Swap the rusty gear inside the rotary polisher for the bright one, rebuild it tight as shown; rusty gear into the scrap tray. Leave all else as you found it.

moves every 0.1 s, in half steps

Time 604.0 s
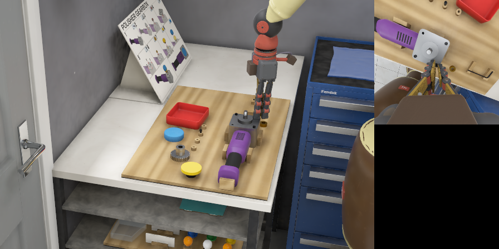C528 R557708667500600500468500595006e620561637

R498496503500380500500
R496496502500380500500
R496496502500380500500
R496496500501380503500
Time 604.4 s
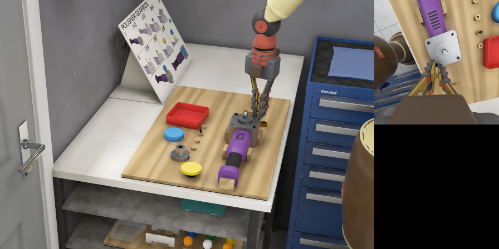C528 R556708668501600500408501540006e619561637

R496496500499380502500
R495496497499380502500
R496496495500380500500
R498496496500404500500
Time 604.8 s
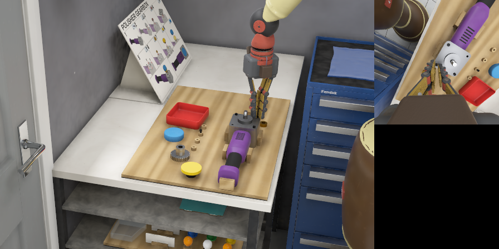C528 R555707668500600500409500458006e618561637

R500496496500448500500
Re492494505
hold
hold
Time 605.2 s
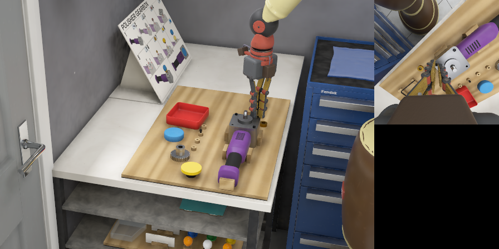C528 R555707667500600500421500438006e618561637

R503496499500502500510
R503496499500502500508
hold
hold
hold
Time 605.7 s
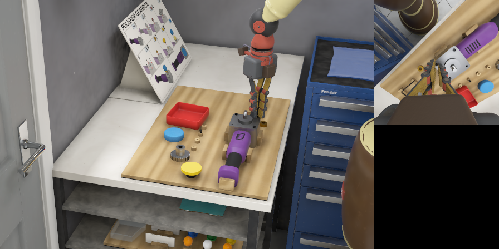C528 R555707667500600500421500439008e618561637

hold
R503498499500508500500
R504498500500546500500
R506498502499588502500
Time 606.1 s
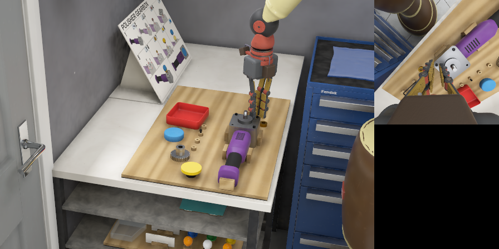C528 R555707667500600500414501448014e618561637

R508496503499612502500
R509496501500618500500
R507496500500618500500
R507498497500618500500
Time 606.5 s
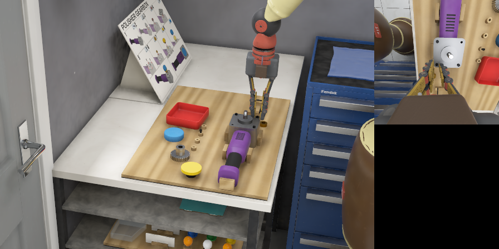C528 R556707668500600500403500526014e619560637

R508498495500618500500
R508498495500618500500
R506496494500620500500
R504496493500620500500
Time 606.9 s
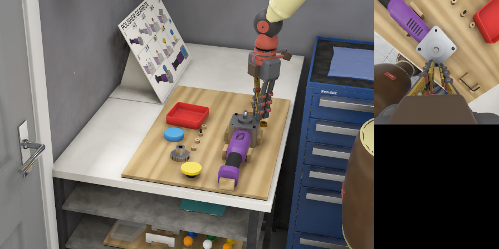C528 R557707667500600500454500589014e620560637

R503496492500618500500
R502498494500618500500
R502498494500618500500
R499496494500618500500
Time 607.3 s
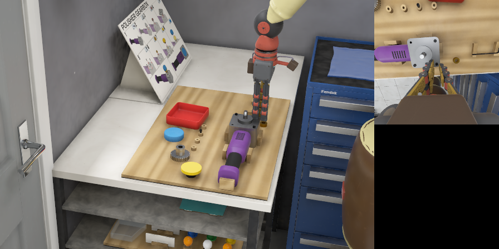C528 R558707665500600501535499594014e620560636

R496496495499618502500
R496498495499612502500
R499498497500574500500
hold
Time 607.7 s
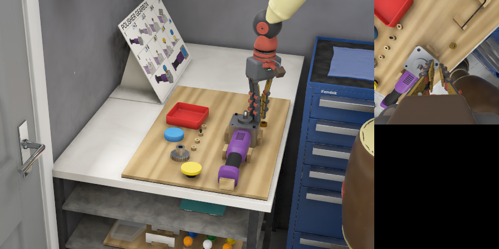C528 R557708665500600500588500548014e620560636

hold
hold
R503496499499500502486
hold
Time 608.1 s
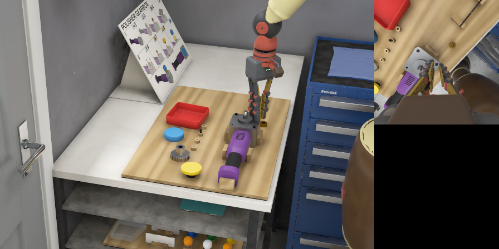C528 R557707664500600500589500546014e620560636

R503498499500500500500
hold
hold
hold
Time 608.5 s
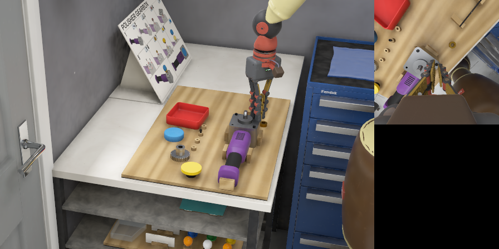C528 R557707664500600500589500546007e619560636

hold
hold
hold
hold
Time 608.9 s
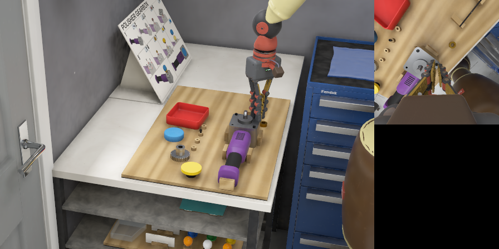C528 R557707664500600500589500546006e619560636

R502496501500474500500
R505496503500430500500
R507496504500396500500
R506496506500384500500
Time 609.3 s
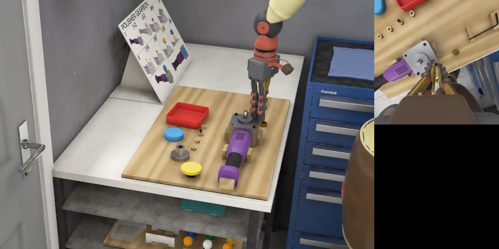C528 R557707665500600500555500584006e620560636

R503496507500382500500
R503496507500382500500
R501496506502382501500
R498496506502382501500
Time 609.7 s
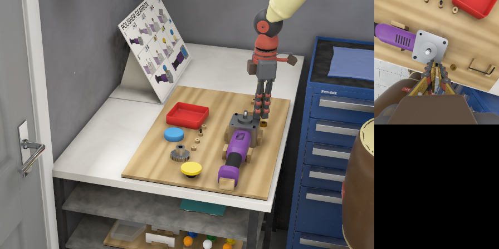C528 R558707667500600500476500597006e620560637

R497496505502382501500
R497496505500382500500
R496496502500382500500
R494496501500382500500
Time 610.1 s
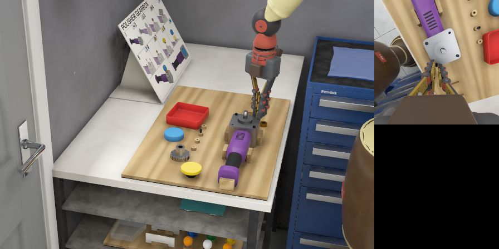C528 R557707668501600500412501548006e619561637

R496496500501380503500
R494498498501380503500
R495498497499382502500
R495498497500382500500
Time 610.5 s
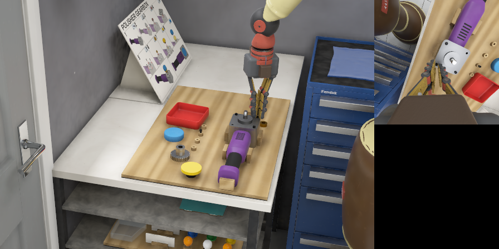C528 R555707668500600500406500467006e618561637

R498498496500406500500
R499498497500450500500
hold
hold
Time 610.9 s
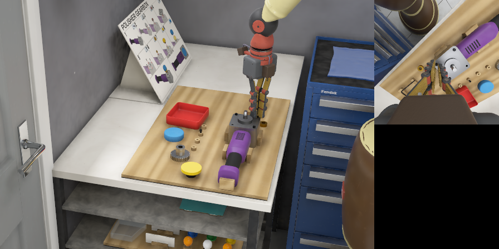C528 R555707668501600500421500439006e618561637

hold
R502498497499500502510
R501498498499500502508
hold
hold
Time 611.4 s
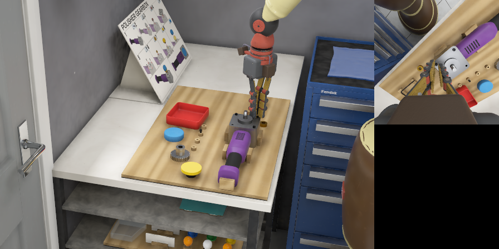C528 R554707667500600500421500439013e618561637

hold
hold
R507498500500526500500
R509498501500570500500
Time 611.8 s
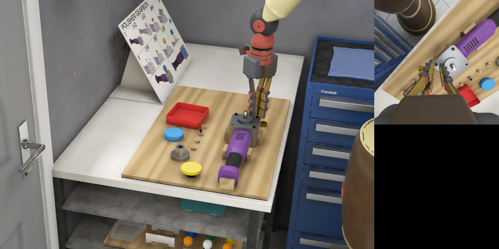C528 R555707667500600500414500448014e618561637

R509498501500604500500
R508496503500616500500
R507496500500618500500
R508498498501618498500
